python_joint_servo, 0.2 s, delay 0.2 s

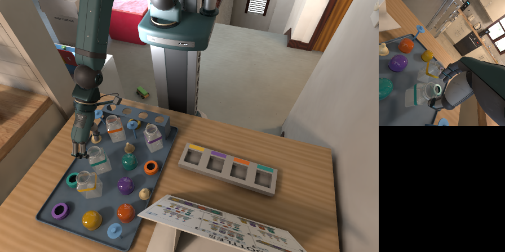R joints 9 41 102 -1 -7, 659 -87 155, 0 -8 -100, 100 -6 0, 55, tips 15 12 125, 21 82 125, 4 82 125. Torso joints 708. Base. Camera 983 313 812, -59 -12 -80, -23 97 2
arm.servo_j([0.161, 0.713, 1.786, -0.010, -0.129])
arm.gripper.move(0.055)
arm.move_thumb(0.015, 0.012, 0.125)
arm.move_index(0.021, 0.082, 0.125)
arm.move_middle(0.004, 0.082, 0.125)
torso.move(0.708)
base.move(0.000, 0.000, 0.000)

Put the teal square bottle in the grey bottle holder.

arm.servo_j([0.160, 0.785, 1.773, -0.067, -0.128])
arm.gripper.move(0.041)
arm.move_thumb(0.015, 0.019, 0.125)
arm.move_index(0.021, 0.073, 0.125)
arm.move_middle(0.004, 0.073, 0.125)
